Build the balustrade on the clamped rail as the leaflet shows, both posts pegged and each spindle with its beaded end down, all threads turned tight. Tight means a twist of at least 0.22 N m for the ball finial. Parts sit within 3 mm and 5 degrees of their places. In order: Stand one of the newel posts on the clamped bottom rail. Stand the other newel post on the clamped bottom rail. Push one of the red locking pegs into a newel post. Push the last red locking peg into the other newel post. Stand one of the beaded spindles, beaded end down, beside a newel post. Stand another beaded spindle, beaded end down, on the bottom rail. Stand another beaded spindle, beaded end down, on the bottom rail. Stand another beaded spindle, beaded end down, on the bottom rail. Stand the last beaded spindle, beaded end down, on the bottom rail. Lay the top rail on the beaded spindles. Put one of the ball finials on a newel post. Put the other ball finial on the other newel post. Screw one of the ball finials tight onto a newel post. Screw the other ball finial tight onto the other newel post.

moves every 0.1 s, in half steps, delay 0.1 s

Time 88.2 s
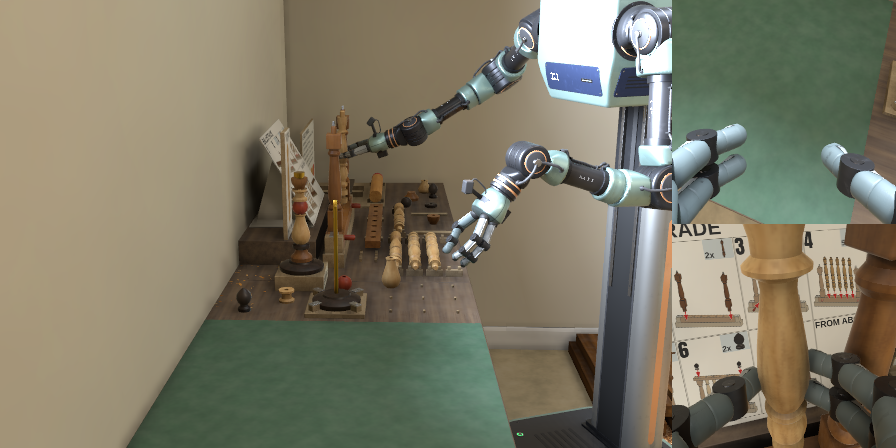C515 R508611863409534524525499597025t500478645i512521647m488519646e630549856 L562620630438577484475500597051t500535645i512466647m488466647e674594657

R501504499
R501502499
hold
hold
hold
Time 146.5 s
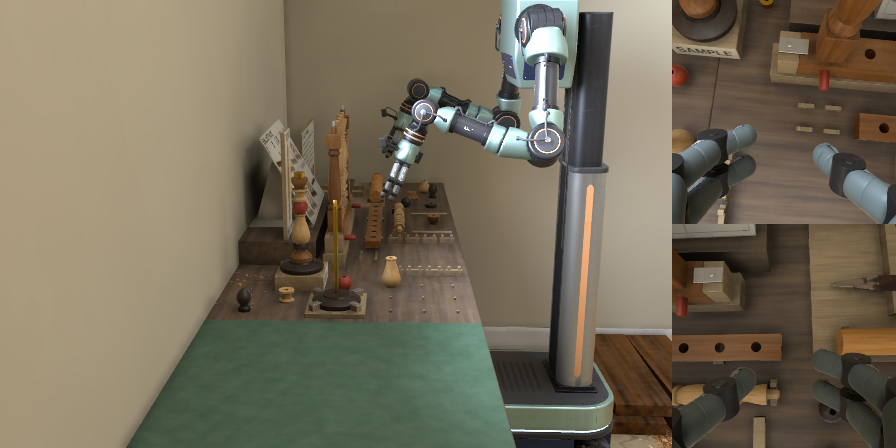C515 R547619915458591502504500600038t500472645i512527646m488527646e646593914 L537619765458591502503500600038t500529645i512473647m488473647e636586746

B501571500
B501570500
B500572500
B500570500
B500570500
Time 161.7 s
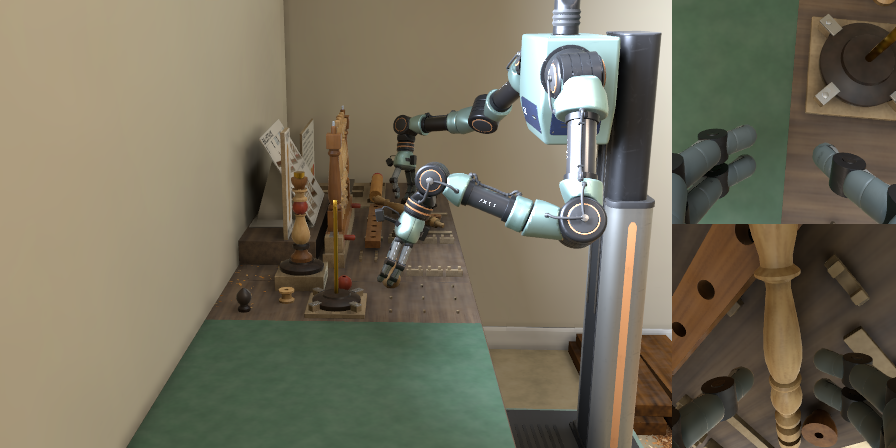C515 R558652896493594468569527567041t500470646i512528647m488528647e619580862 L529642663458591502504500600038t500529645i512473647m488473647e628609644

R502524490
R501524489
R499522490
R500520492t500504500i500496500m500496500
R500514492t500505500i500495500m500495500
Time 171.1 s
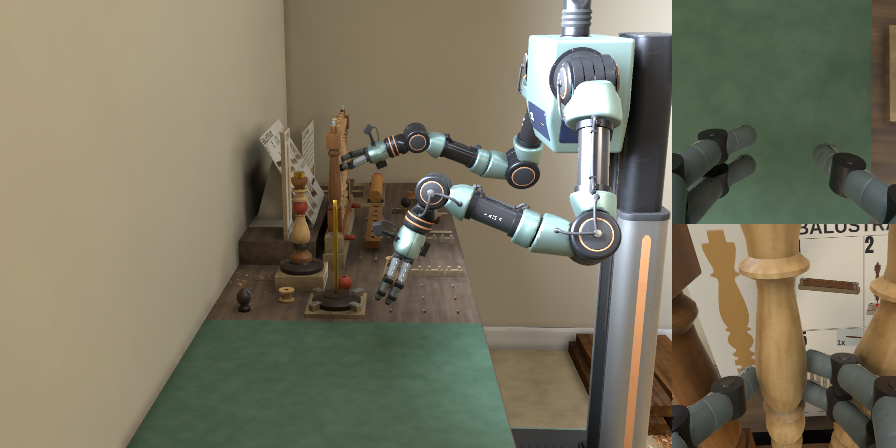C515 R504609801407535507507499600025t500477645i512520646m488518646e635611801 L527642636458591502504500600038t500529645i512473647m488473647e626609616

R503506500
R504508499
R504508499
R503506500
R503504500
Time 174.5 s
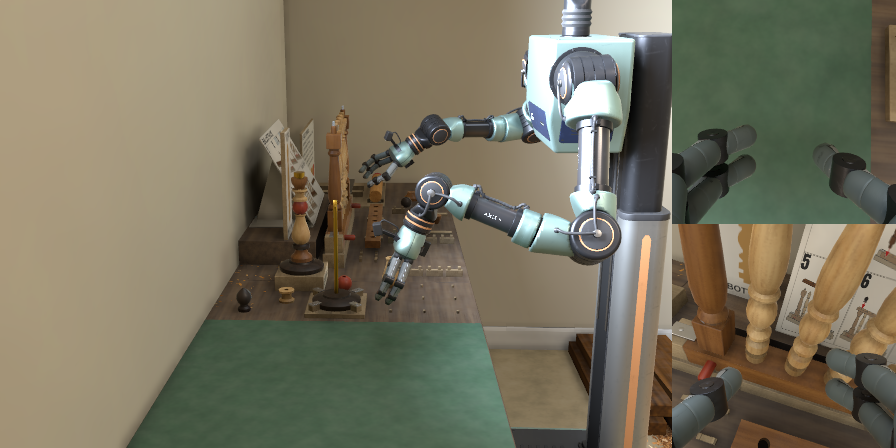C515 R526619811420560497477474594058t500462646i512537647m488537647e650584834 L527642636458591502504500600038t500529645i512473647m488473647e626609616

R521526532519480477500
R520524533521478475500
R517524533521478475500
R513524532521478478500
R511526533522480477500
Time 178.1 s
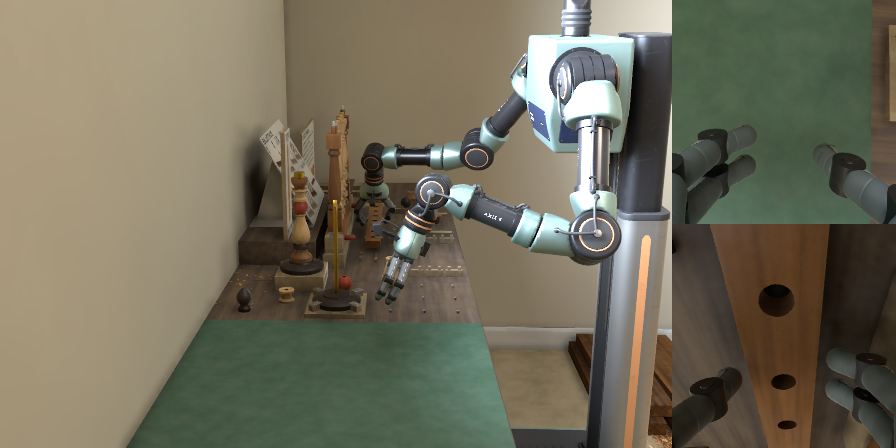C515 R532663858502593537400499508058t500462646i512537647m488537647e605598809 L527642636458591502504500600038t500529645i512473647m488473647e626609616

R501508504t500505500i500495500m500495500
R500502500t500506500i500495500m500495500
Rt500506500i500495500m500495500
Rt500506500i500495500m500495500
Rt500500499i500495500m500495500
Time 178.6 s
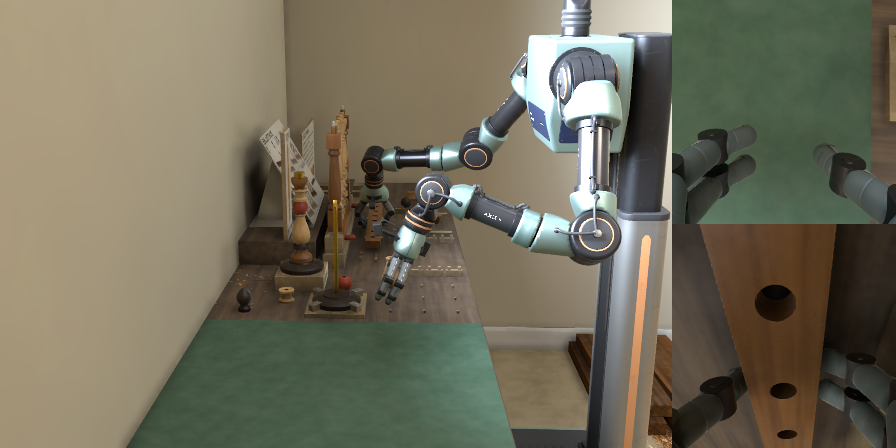C515 R532665859502593537400499508043t500469646i512530647m488530647e604598809 L527642636458591502504500600038t500529645i512473647m488473647e626609616

Rt500502499i500499500m500499500
R503498500t500512497i500493498m500492498
Rt500523493i500486496m500486496
Rt500529490i500480494m500480494
R501496499t500527490
R501490499t500527490i500480494m500479494
R501482499
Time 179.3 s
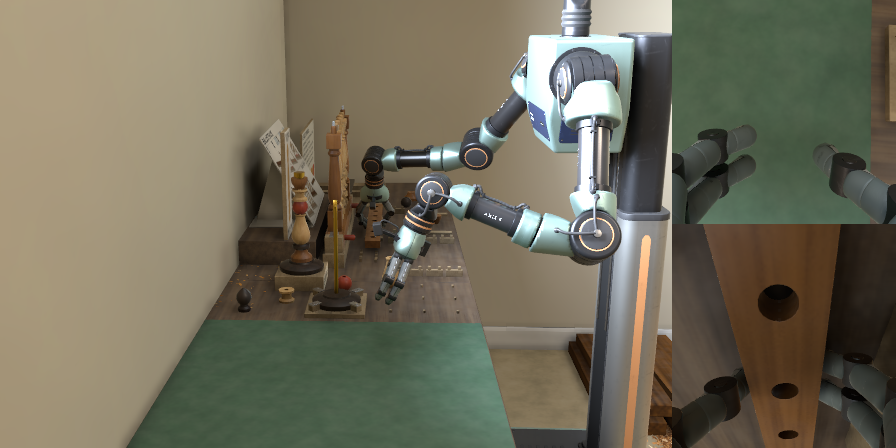C515 R532665859502593537400499508039t500472645i512528646m488528647e604598809 L527642636458591502504500600038t500529645i512473647m488473647e626609616

R507466499
R513450499
R527432500
R538422497
R545420499
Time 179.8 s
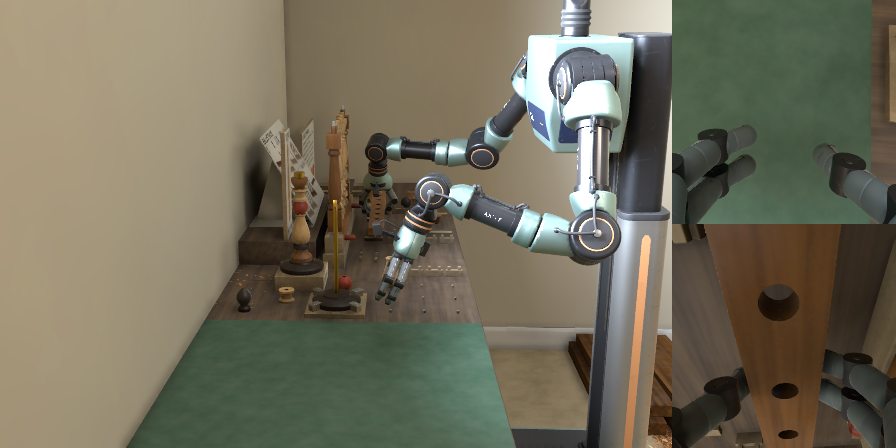C515 R536653859502593538400499508039t500472645i512528646m488528647e610598812 L527642636458591502504500600038t500529645i512473647m488473647e626609616

R544426498
R534444496
R524462497
hold
R504492499
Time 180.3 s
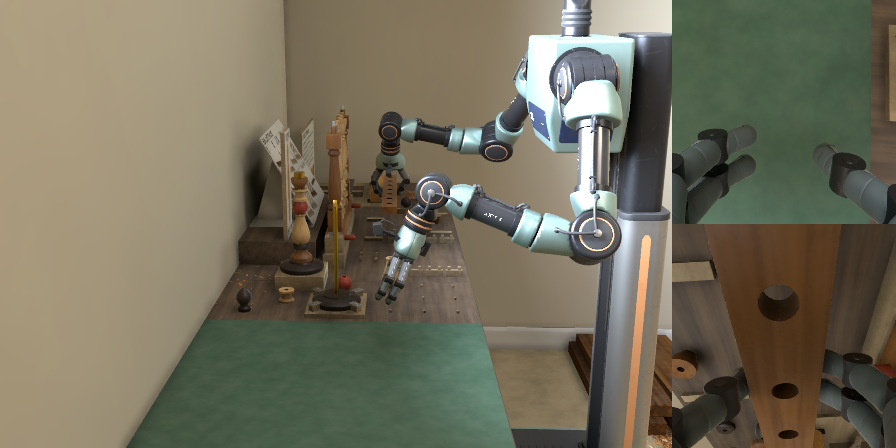C515 R545639858502593538400499507039t500472645i512528646m488528647e621595822 L527642636458591502504500600038t500529645i512473647m488473647e626609616

hold
hold
B500501500
B500509500
B500523500
B500538500
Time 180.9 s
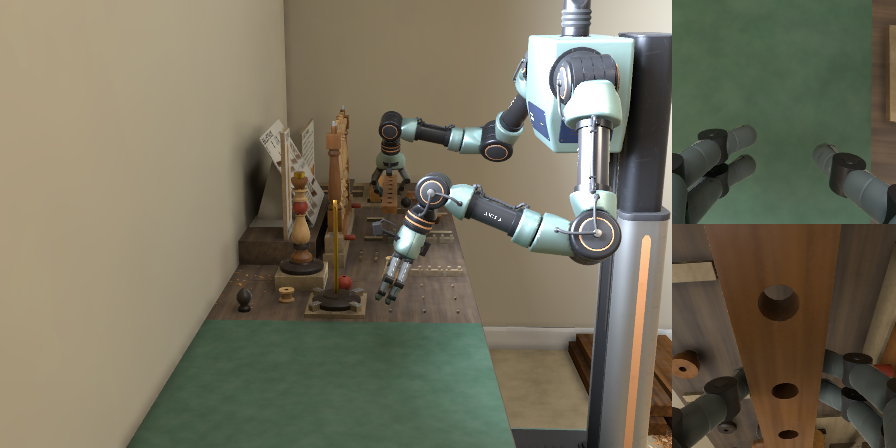C515 R545639857502593537400499508039t500472645i512528646m488528647e621595821 L527641635458591502504500600038t500529645i512473647m488473647e626609614

B500549500
B499555500
B499554500
B500548500
B500536500
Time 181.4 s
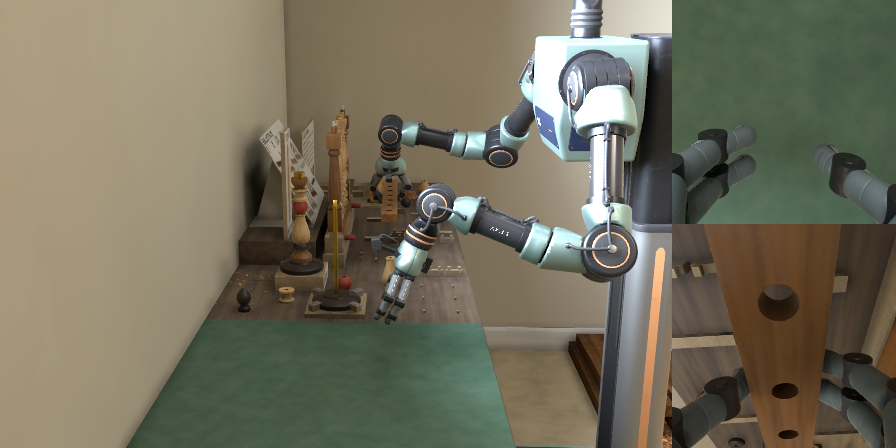C515 R543638830502593538400499508039t500472645i512528646m488528647e619595796 L525642608458591502504499600038t500529645i512473647m488473647e624609588

B500521500
hold
hold
hold
hold
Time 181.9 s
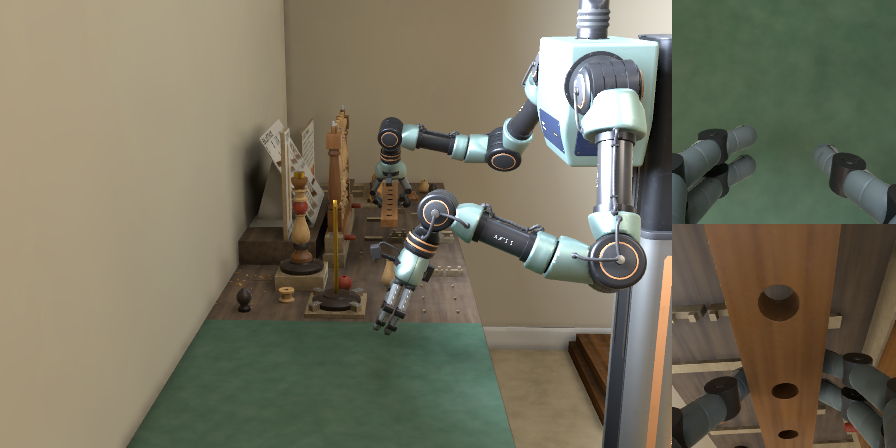C515 R542639820502593538400499508039t500472645i512528646m488528647e619595785 L524642598458591502504499600038t500529645i512473647m488473647e623609579

hold
hold
hold
hold
hold
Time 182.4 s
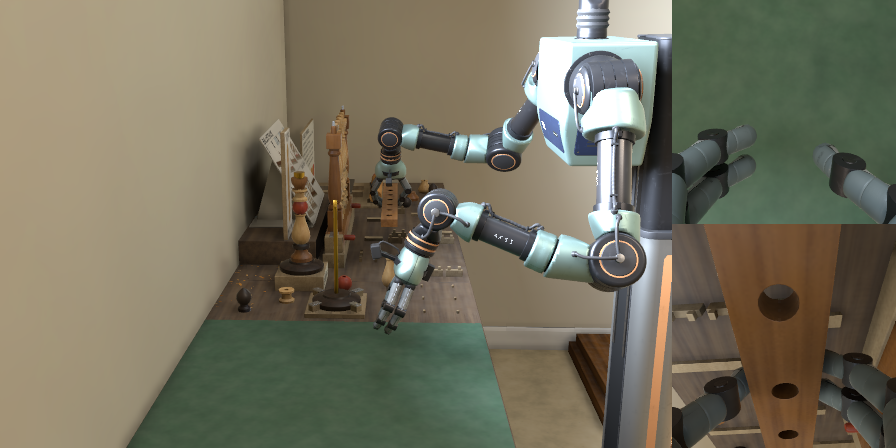C515 R542639820502593538400499508039t500472645i512528646m488528647e619595785 L524642598458591502504500600038t500529645i512473647m488473647e623609578

R503484503501500501500
R501468507501500504500
R501444516501500507500
R500424524502498509500
R498410534504498510500
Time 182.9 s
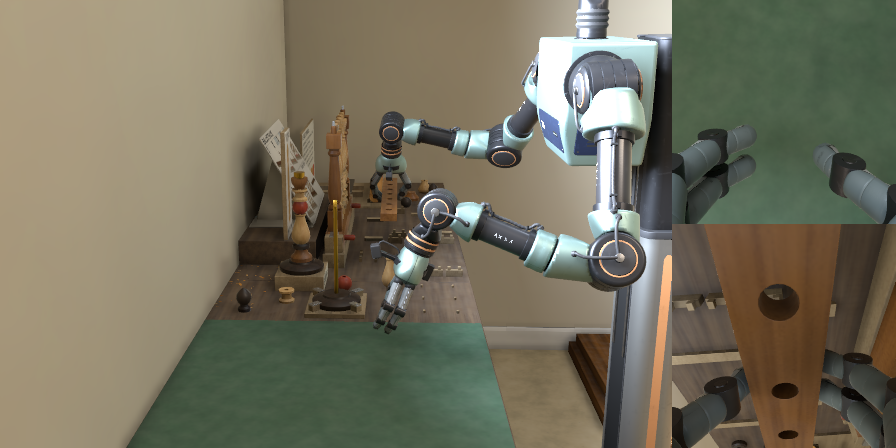C515 R542633823500592538400496508039t500472645i512528646m488528647e620591789 L524642598458591502504500600038t500529645i512473647m488473647e623609578

R495402539502498511500
R490402542504498513500
R487402542504498513500
R482402543502498511500
R481406544502498511500
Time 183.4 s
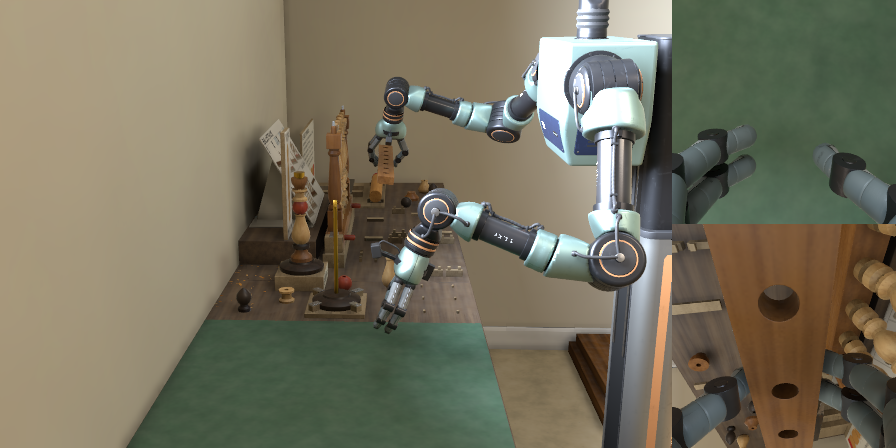C515 R539608834489591541401485505039t500472645i512528646m488528647e622576801 L524642598458591502504500600038t500529645i512473647m488473647e623609578

R475406544504496510500
R470406541504496510500
R463408534502498509500
R455408531
R447418516501500499500
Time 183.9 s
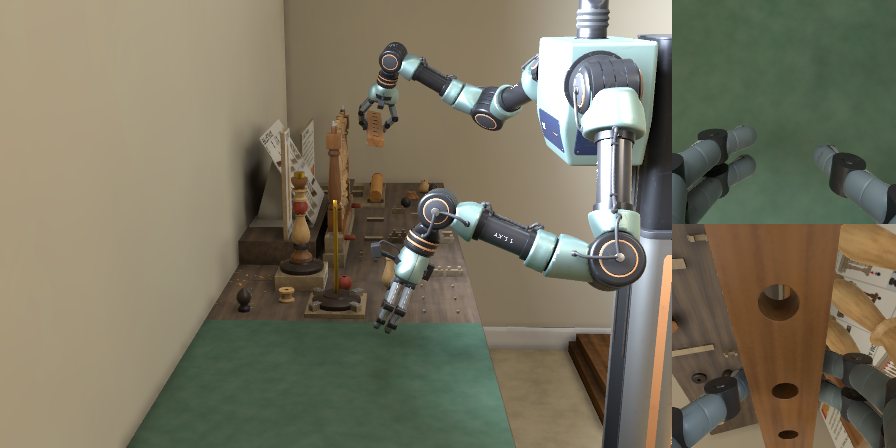C515 R531583846479588542403476502039t500472645i512528646m488528647e610568801 L524642598458591502504500600038t500529645i512473647m488473647e623609579

R438426497500500494500
R430442471499502487500
R429460449498504480500
R435480435497504476500
R445494431498504477500
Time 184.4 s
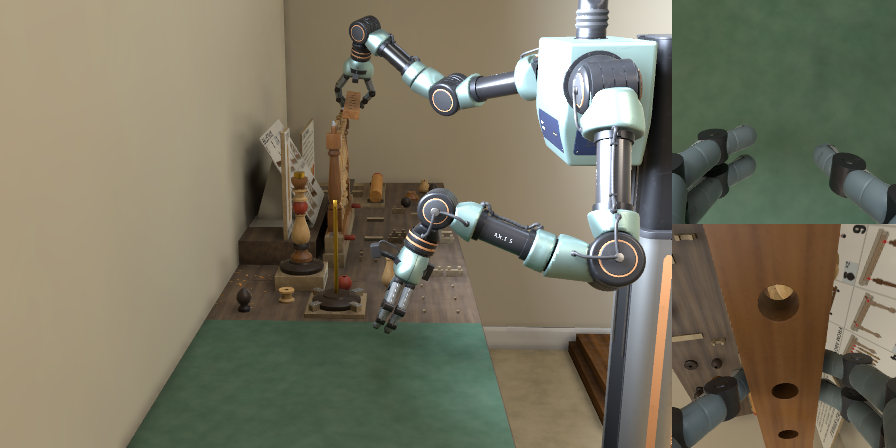C515 R514567844488591539401485504039t500472645i512528646m488528647e579554785 L524642599458591502504500600038t500529645i512473647m488473647e623609579

R466500445499502482500
R483500464501502489500
R495498483
hold
hold
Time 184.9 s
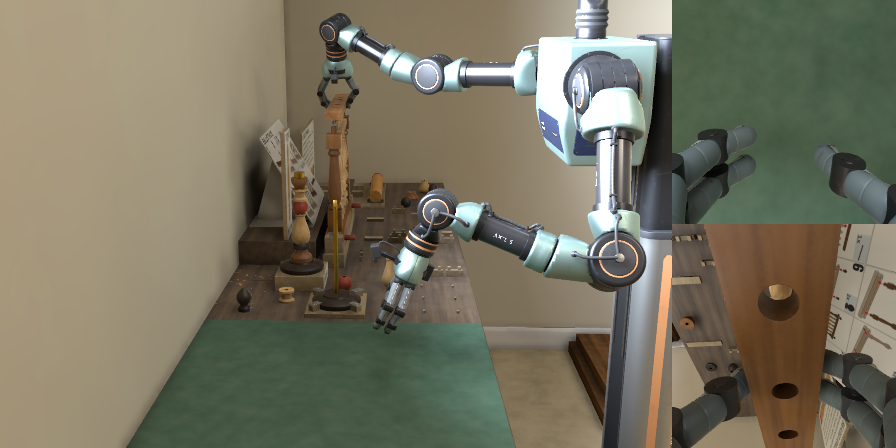C515 R505567832503593538400500507039t500472645i512528646m488528647e568542774 L524642598458591502504500600038t500529645i512473647m488473647e623609578

hold
hold
hold
Rt500526491i500479494m500478493
R506496497
hold
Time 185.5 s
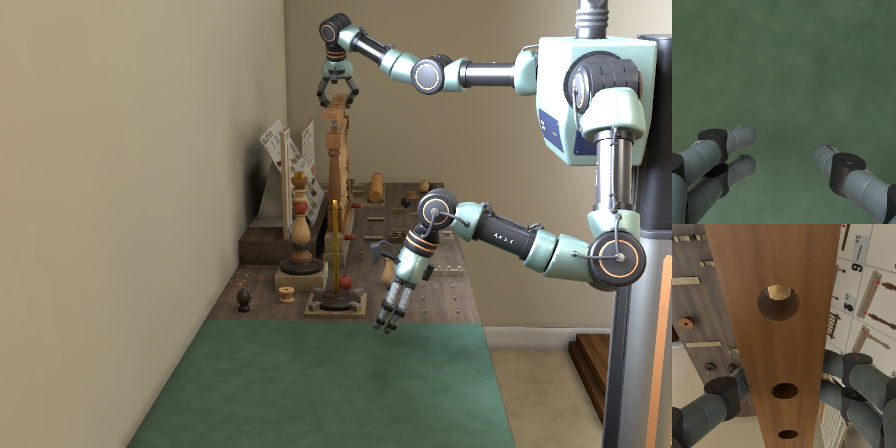C515 R504567832502593538400499507039t500472645i512528646m488528647e568542774 L524642598458591502504500600038t500529645i512473647m488473647e623609578

hold
hold
R504498496
R504500496499500499500
R504504496
R503504497
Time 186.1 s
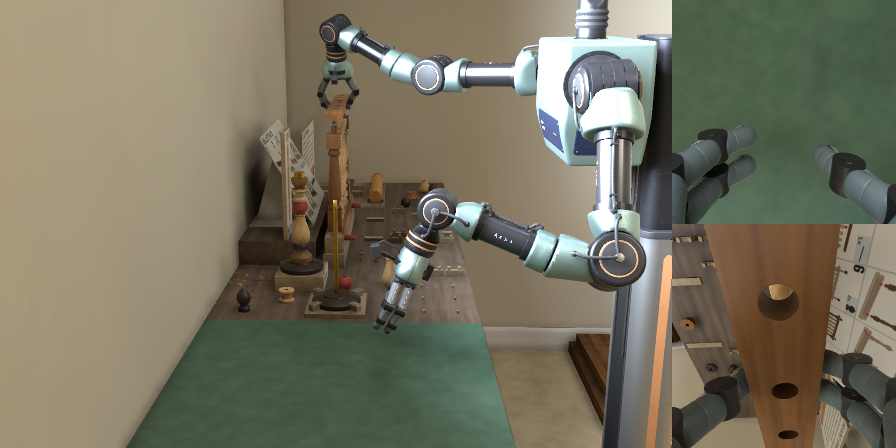C515 R505568832503593537400500507039t500472645i512528646m488528647e568542774 L524642598458591502504500600038t500529645i512473647m488473647e623609578

R503506497
R504506496
R504506496
R503506497
R503506497
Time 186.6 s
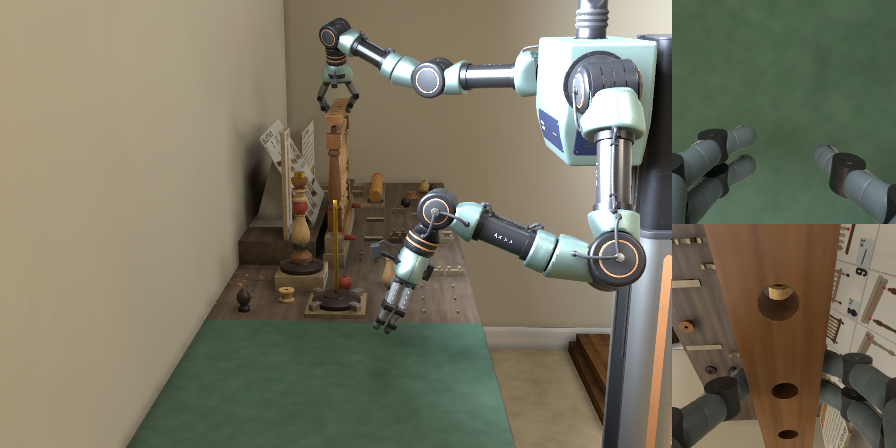C515 R504571832503593537400500507039t500472645i512528646m488528647e568544774 L524642598458591502504500600038t500529645i512473647m488473647e623609578

R506508497
R506506497
R504506499
R503504497
R503506497
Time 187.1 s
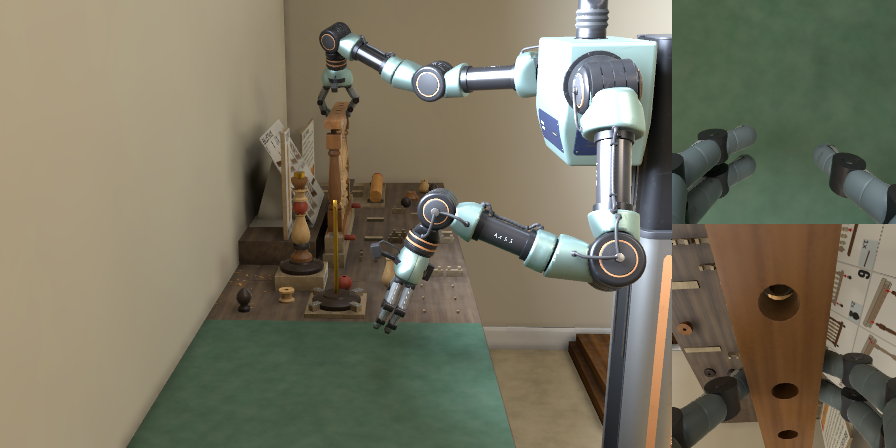C515 R505574832503593537400500507039t500472645i512528646m488528647e569546774 L524642598458591502504500600038t500529645i512473647m488473647e623609578

R503506497
R503508497
R504508499
R504506499
R503504497
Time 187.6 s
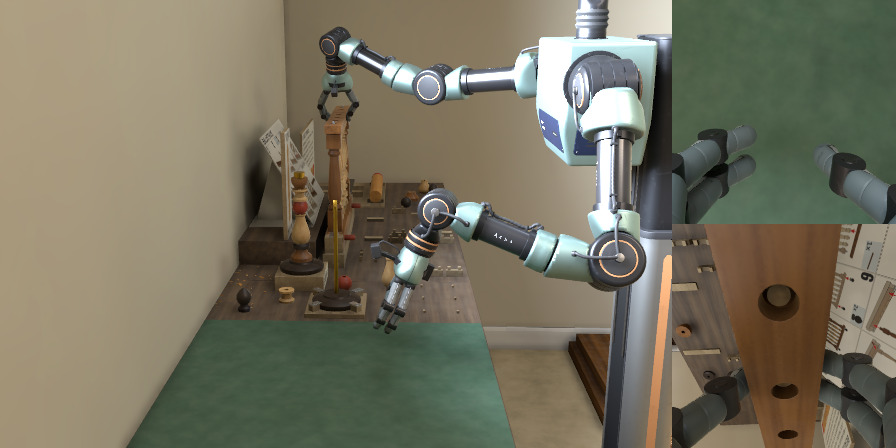C515 R505577832503593537400500507039t500472645i512528647m488528647e569548774 L524642598458591502504500600038t500529645i512473647m488473647e623609578

R504504496
hold
hold
R504498499t500520494i500484495m500483495 L503498486500500497500t500504500i500495500m500495500
Rt500507499i500494499m500494499 L507496472t500506500i500493500m500493500
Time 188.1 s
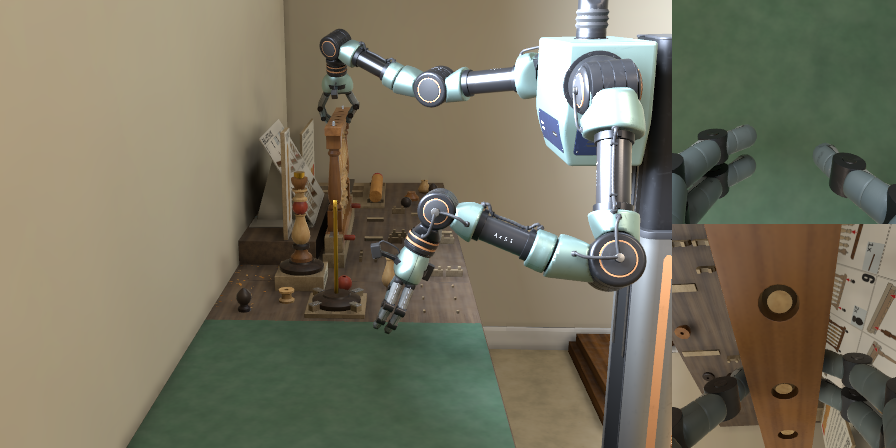C515 R505578832503593537400500507039t500472645i512528646m488528647e569550774 L524642598458591502504500600038t500529645i512473647m488473647e623609578

R503498497t500499500i500501500m500501500 L511492447500500494500
Rt500498500i500502500m500502500 L516490426501502489500
Rt500497500i500503500m500503500 L517490412501502486500
R503496497t500497500i500504500m500504500 L516490402499500484500
R503488494t500493500i500506500m500506500 L516488402499500484500
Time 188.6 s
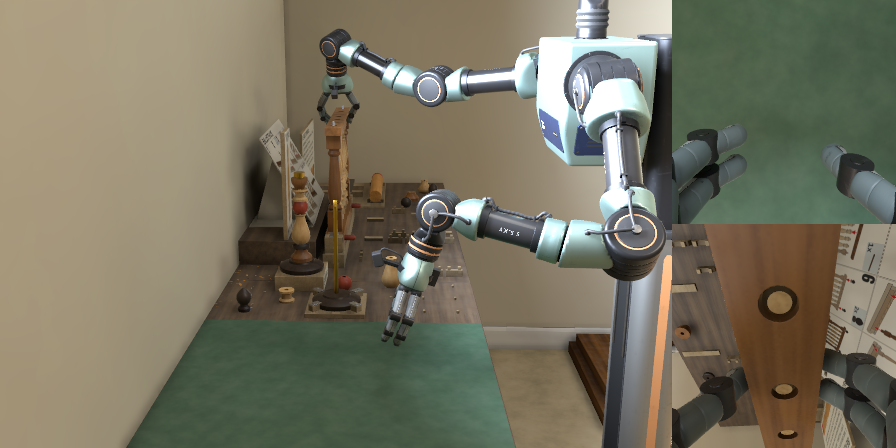C515 R505578832503593537400500507045t500469646i512531647m488531647e569549774 L527640580467594502505500600051t500534645i512467647m488466647e623595558

R503478492t500495500 L517488400499502484500
R505466490500500506500i500503500m500503500 L517488397499502484500
R507460493501498510500 L519488402499502484500
R513464505502494517500 L522486399499502484500
R519470515505492526500 L522486399499500484500
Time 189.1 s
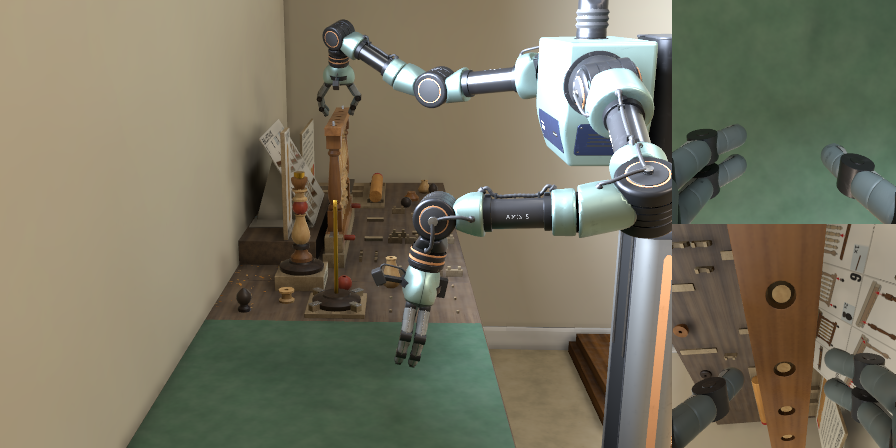C515 R505570830497592538400495506055t500463646i512536647m488536647e570550775 L531638552482598502506499600051t500534645i512466647m488466647e621571541

R527478518506492530500 L521486405499500487500
R535484517506490533500 L524484402499502487500
R542490505503488533500 L527484402498502486500
R551496488500488530500 L530484408498500489500
R560508467500490524500 L529484414498500491500
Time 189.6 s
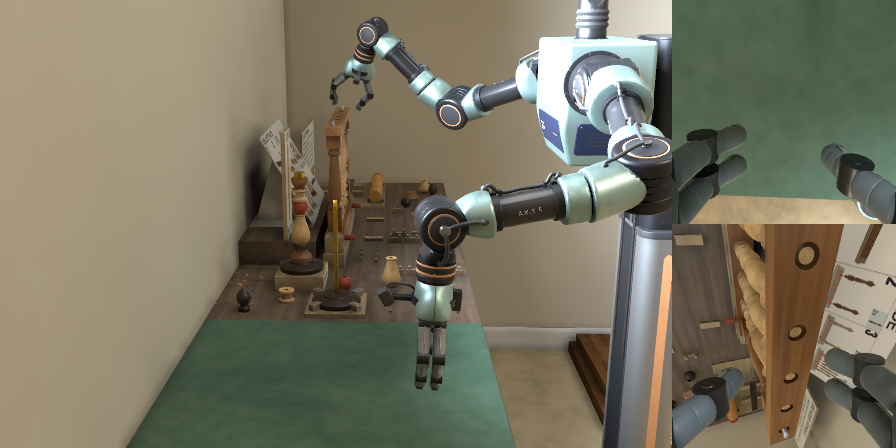C515 R513566832468585541406467495055t500463646i512536647m488536647e587566788 L537634526495600502507499600051t500534645i512466647m488466647e618561538

R566522448496490517500 L527484423498502491500
R562536435492492510500 L521490446
R556546427489496502500 L514494468497500497500
R549556426487498498500 L506496483
R541562430486498497500 L503498494
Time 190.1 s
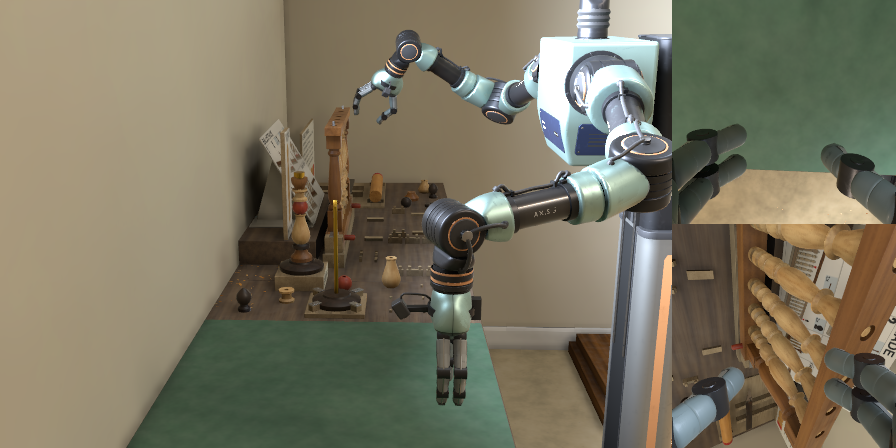C515 R528574816456582536410457490055t500463646i512536647m488536647e620565806 L542632510500600500507500600051t500534645i512466647m488466647e616561538

R536568432486498494500
R533572435485500492500
R527576440486500494500
R524580443487500495500
R518584446486498497500
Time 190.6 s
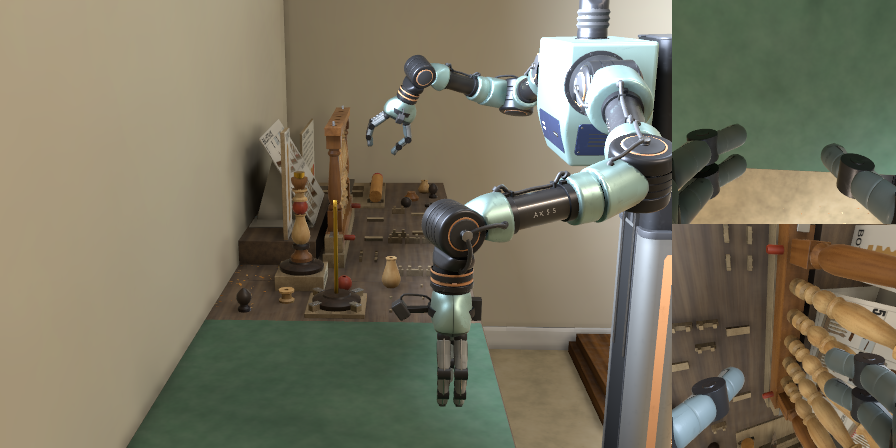C515 R536595797460588526408461494055t500463646i512536647m488536647e631562808 L542632509500600500507500600051t500534645i512466647m488466647e616561538

R515588448486498497500
R511590455487498498500
R507594461489498499500
R504594466490498501500
R501594469489496502500
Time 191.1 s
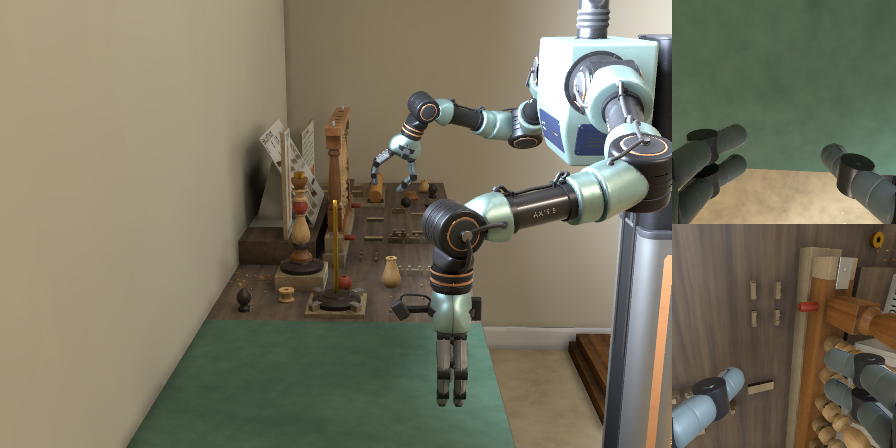C515 R538620784462591515408462497055t500463646i512536647m488536647e635582799 L542632509500600500507500600051t500534645i512466647m488466647e616561538

R498588474490496504500
R497582479493498504500
R498560486496498504500
R499536493497498503500
R500516497
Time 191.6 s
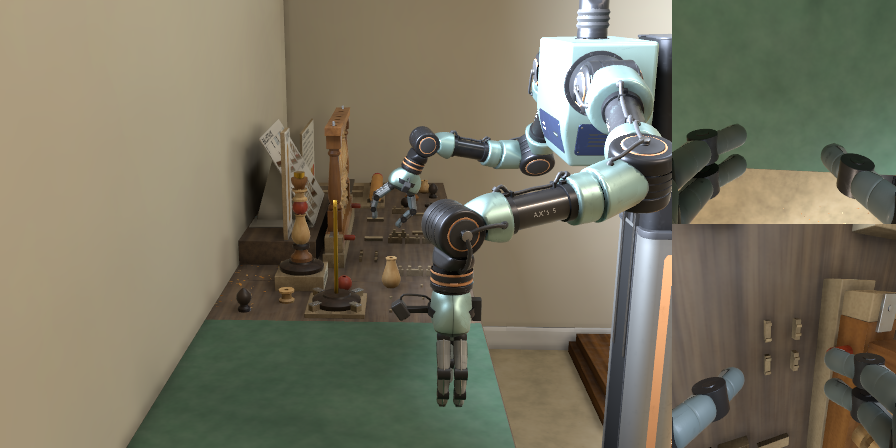C515 R537641778459591507409459497055t500463646i512536647m488536647e639598784 L542632509500600500507500600051t500534645i512466647m488466647e616561538

R501504499499500501500
hold
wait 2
R501498501
R501498504
R500498506
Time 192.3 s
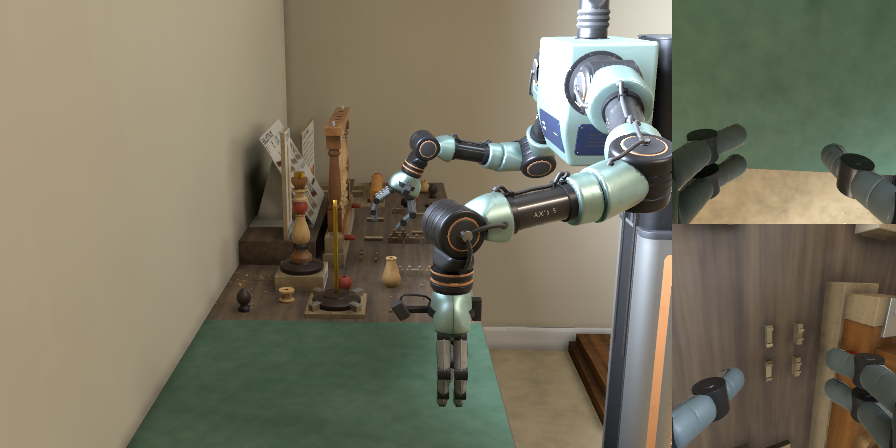C515 R537642777458591507409458498056t500463646i512536647m488536647e640599783 L542632509500600500507500600051t500534645i512466647m488466647e616561538

hold
hold
hold
B500500499
B500499493
B501499484
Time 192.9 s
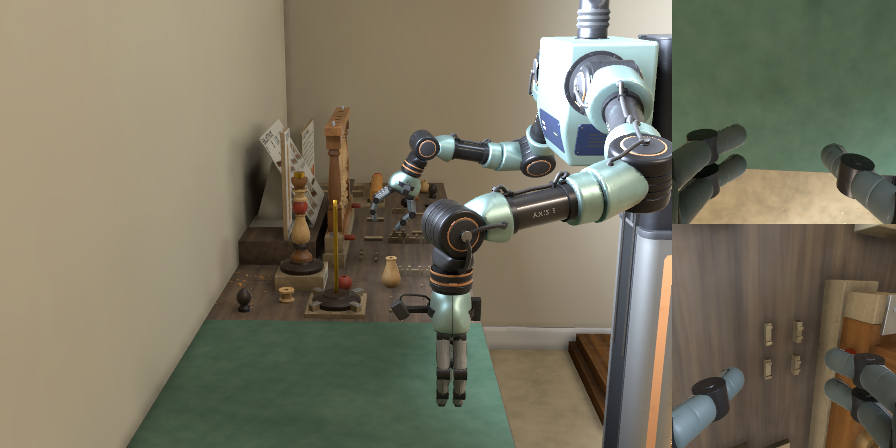C515 R537642778458591507409458498056t500463646i512536647m488536647e640599784 L542632510500600500508500600051t500534645i512466647m488466647e615561538

B502498475
B502497466
B502497456
B502497449
B503496443
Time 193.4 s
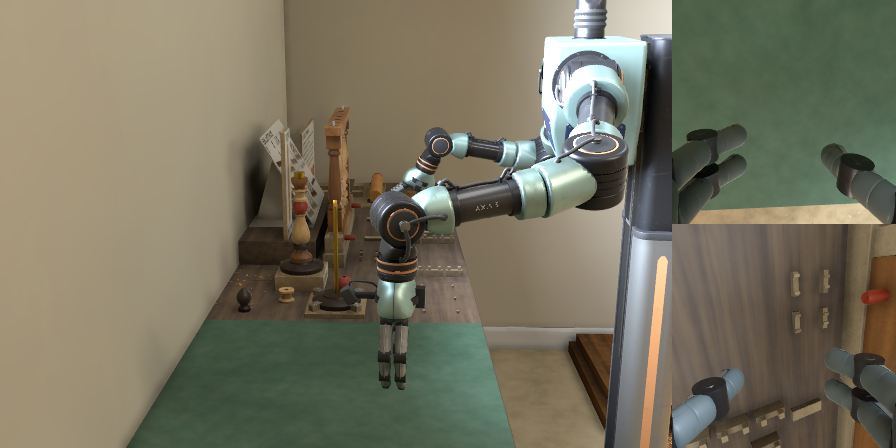C515 R550642793460591512410458509056t500463646i512536647m488536647e651599785 L521632526500600500520500598051t500534645i512466647m488466647e600561544

B503494435
B503494431
B503494426
L503496503500500500500 B504494423
R503498500 B504494419
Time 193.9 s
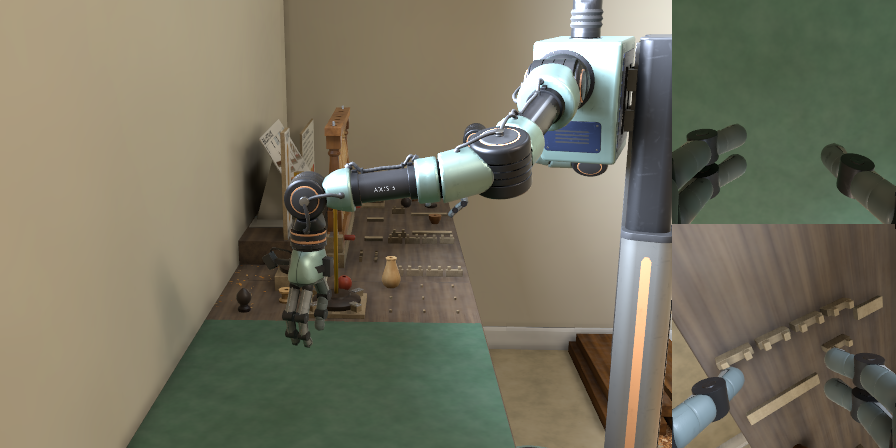C515 R584642817464591522415458532056t500463646i512536647m488536647e678599784 L487632567500600500544500590051t500534645i512466647m488466647e569561562

B504494419
B503494420
B503494421
L504496499 B504494422
B504494426
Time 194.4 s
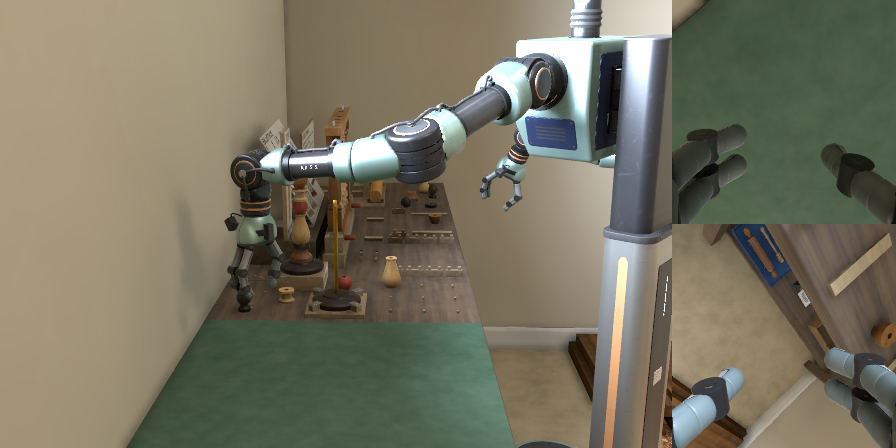C515 R629642834472591532428458556056t500463646i512536647m488536647e709599774 L462632624500600500569500572051t500534645i512466647m488466647e539561596

B503494430
B503495436
B503496442
B502496450
B502497458
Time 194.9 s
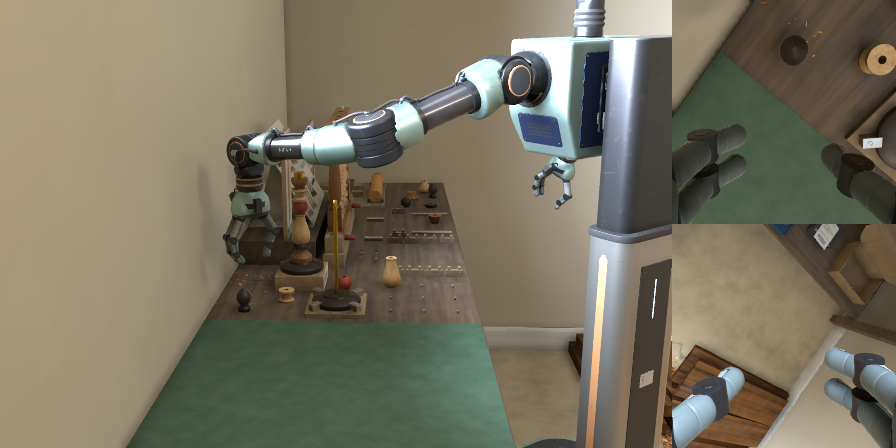C515 R668642837481591537444458572056t500463646i512536647m488536647e732599759 L455632675500600500585500553051t500534645i512466647m488466647e522561629

B502498466
B501498476
B501499484
hold
hold
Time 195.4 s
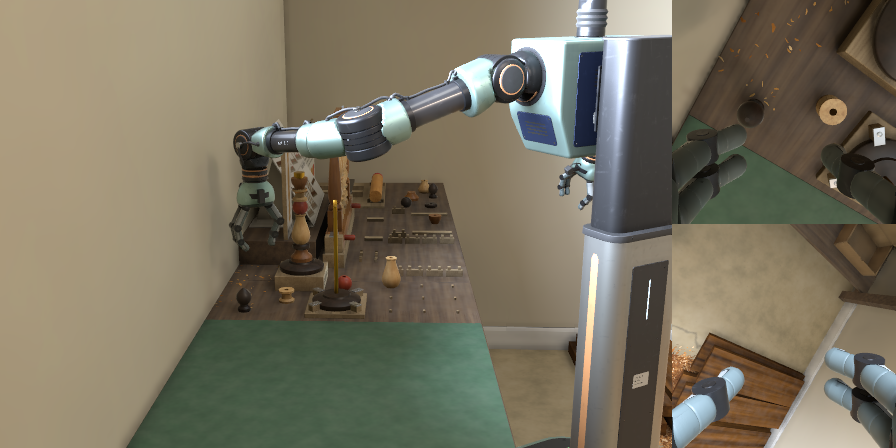C515 R684642836484591539452458577056t500463646i512536647m488536647e741599750 L455632695500600500590500544051t500534645i512466647m488466647e517561646

hold
hold
hold
hold
L499506496
L493520490
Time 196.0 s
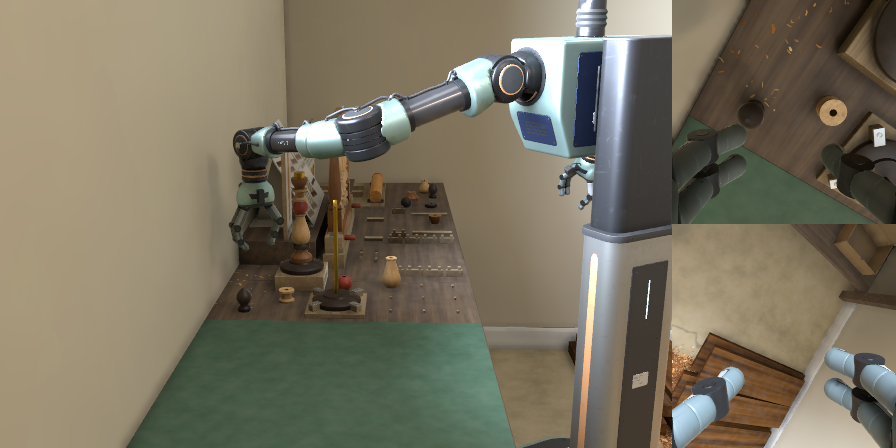C515 R684642836485591539452458577056t500463646i512536647m488536647e741599750 L455632695500600500590500544051t500534645i512466647m488466647e517561646

L484538482
L477552475
L476562473
L477560475
L484544482500502503500
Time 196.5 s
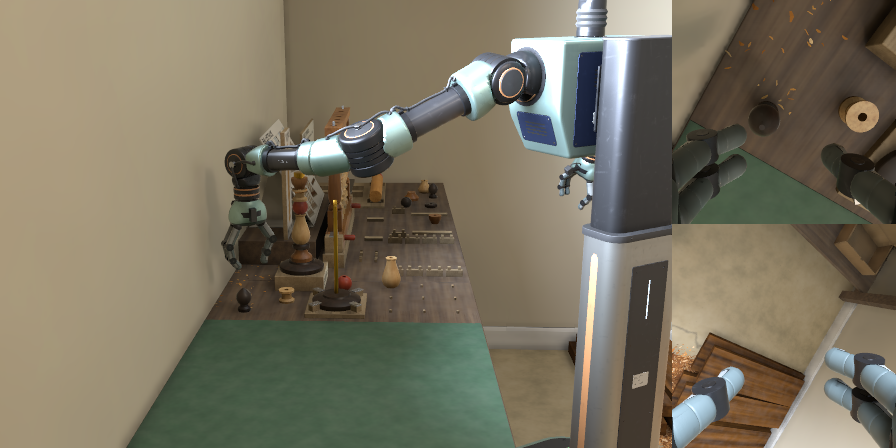C515 R684642836485591539452458577056t500463646i512536647m488536647e741599750 L450643690501600500590499544051t500534645i512466647m488466647e519571653

L491524487
L498510491
hold
L501498499500500500500
hold
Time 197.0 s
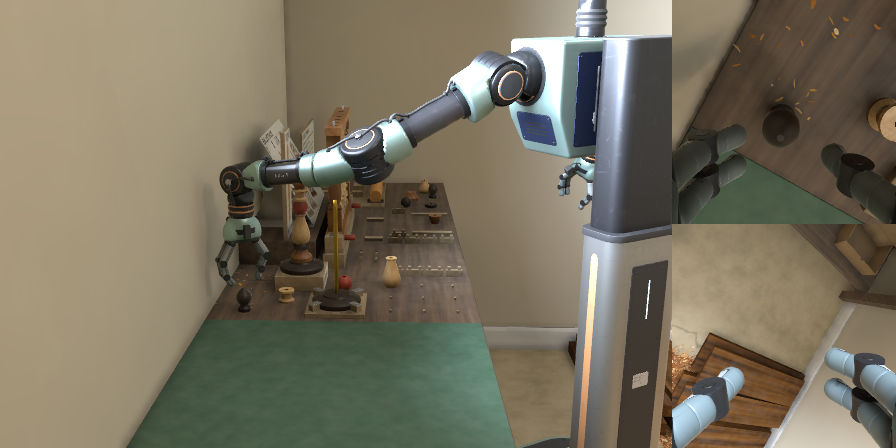C515 R684642836485591539452458577056t500463646i512536647m488536647e741599750 L447651687500600500590500544051t500534645i512466647m488466647e519574657

hold
hold
hold
L503496500
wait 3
L503502497
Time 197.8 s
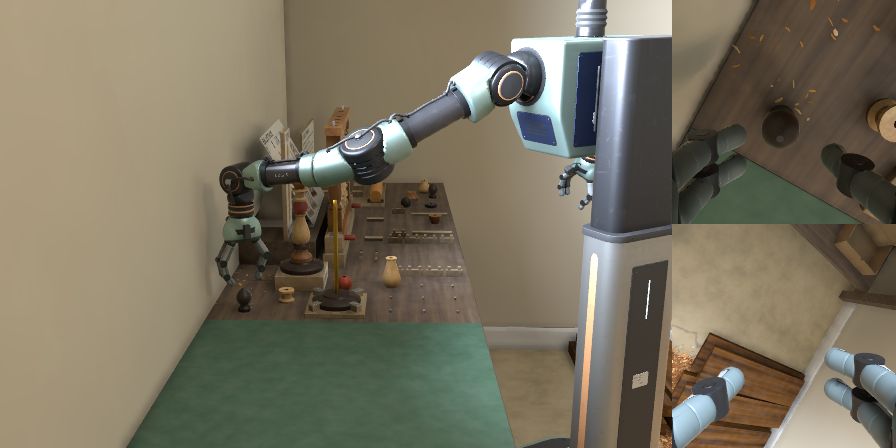C515 R684642836485591539452458577056t500463646i512536647m488536647e741599750 L447651688500600500590500544051t500534645i512466647m488466647e519575658

L501508499
L501518499
L500524500
L500524500
L501526499
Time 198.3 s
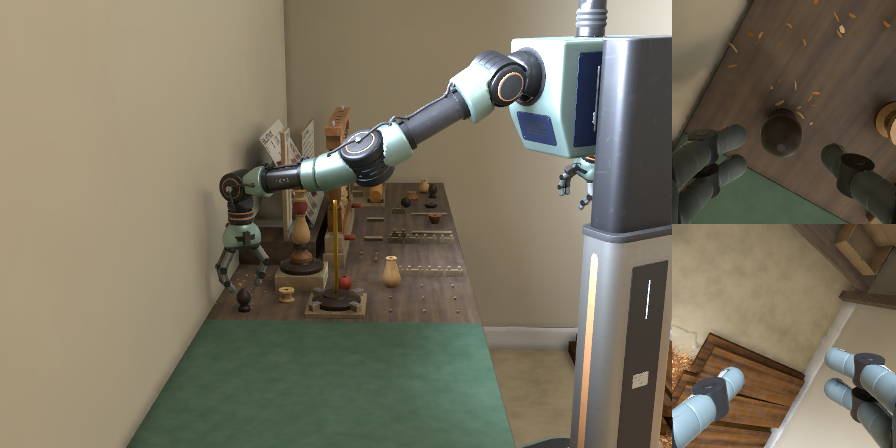C515 R684642836485591539452458577056t500463646i512536647m488536647e741599750 L447655688500600500590500544051t500534645i512466647m488466647e519576661

L500524497
L500522500t500496500i500504500m500504500
L501516499i500505500m500505500
L503510500t500496500i500505500m500505500
L503502500t500496500i500505500m500505500
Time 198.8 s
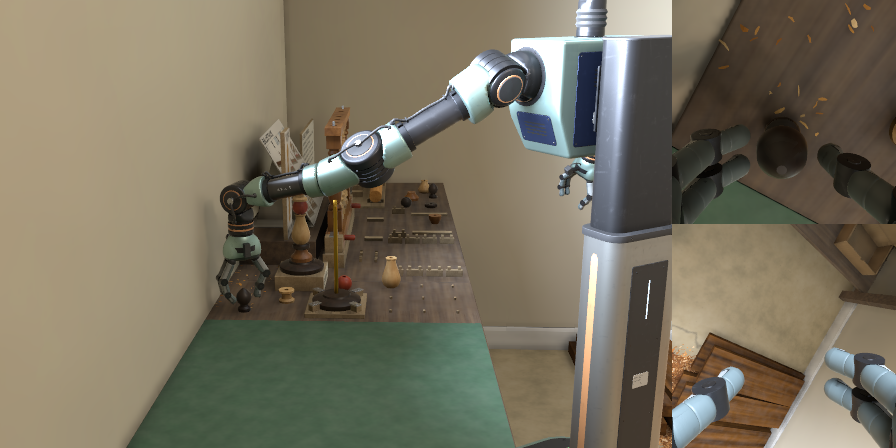C515 R684642836485591539452458577056t500463646i512536647m488536647e741599750 L447662687500600500590500544044t500531645i512470647m488469647e520578667

Lt500496500i500505500m500505500
Lt500496500i500505500m500505500
Lt500496500i500505500m500505500
Lt500496500i500505500m500505500
Lt500496500i500505500m500505500
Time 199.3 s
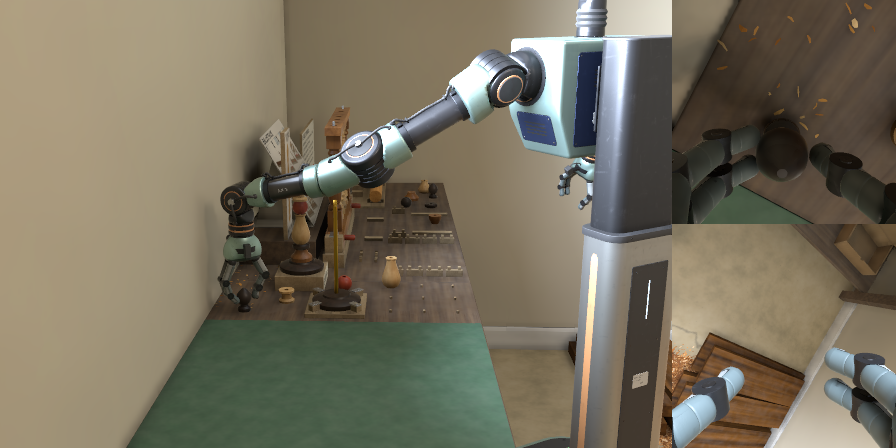C515 R684642836485591539452458577056t500463646i512536647m488536647e741599750 L447662688500600500590500544032t500526645i512476647m488476647e520578667

Lt500501500i500501500m500505500
Lt500495499i500504499m500504499
Lt500485495i500511496m500510496
L501492499t500475490i500518493m500516493
L501482499t500475489i500519493m500518493
